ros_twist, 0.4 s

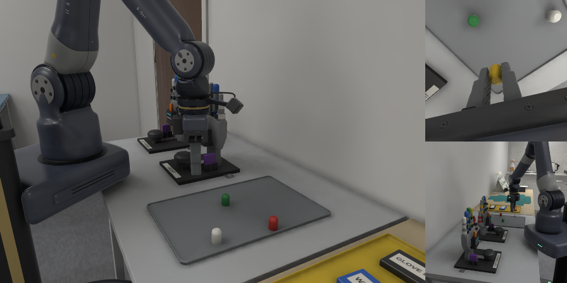R 97 -345 111, 0 -1 -100, -84 -54 1, 18. Base. Camera -424 -663 362, 84 45 -30, 47 -88 0

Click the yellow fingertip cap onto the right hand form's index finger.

twist: {linear: {x: 0.132, y: 0.093, z: 0.142}, angular: {x: 0.01, y: -0.01, z: -0.71}}
gripper: {position: 0.009}
cmd_vel: {linear: {x: 0.000, y: 0.000}, angular: {z: 0.000}}
